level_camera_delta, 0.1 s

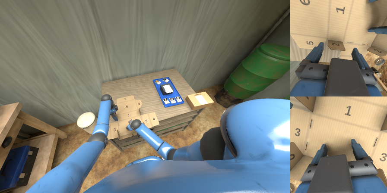R -131 871 345, -30 89 33, 74 0 67, 80. L -272 809 419, 9 99 -8, 27 -11 -96, 94. Base. Head -17 52. Camera 1691, 0 79 62, 100 0 0

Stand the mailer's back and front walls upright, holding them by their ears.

R500511500499500499500 L499520498500500500500 B500500500
